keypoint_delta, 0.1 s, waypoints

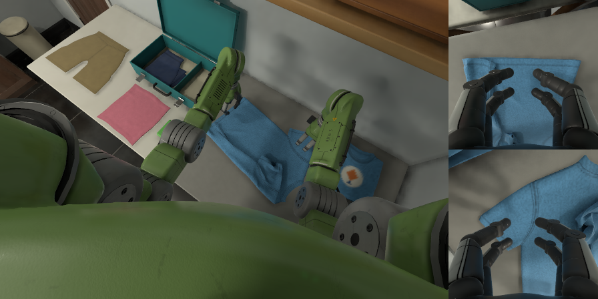R 348 710 303, -2 100 -4, -74 -4 -68, 37, tips 18 -26 147, 18 26 146, -18 27 146, -18 -27 146. L 20 705 471, 0 100 0, 73 0 68, 29, tips 18 22 147, 18 -23 146, -18 -23 147, -18 23 147. Base. Camera 1567, 0 94 35, 100 0 0

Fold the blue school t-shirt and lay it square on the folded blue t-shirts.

R501500501502498502508502509t500500500i500500500m500501500r500500500 L504500501503500504496501499t500500500i500500500m500499500r500500500 B500500501
